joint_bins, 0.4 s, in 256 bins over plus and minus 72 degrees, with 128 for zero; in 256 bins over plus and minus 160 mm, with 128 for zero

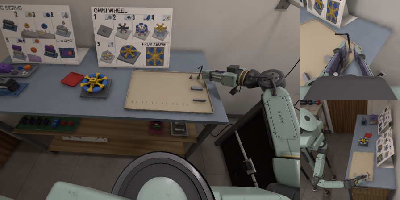R joints 85 71 -74 98 -63 61 132, 778 -157 67, 57 69 -44, 77 -64 0, 20. Torso joints 604. Base. Camera 230 16 487, 60 13 -79, 21 -98 0

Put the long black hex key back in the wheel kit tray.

125 126 128 131 120 125 126 36 131 128 128 128
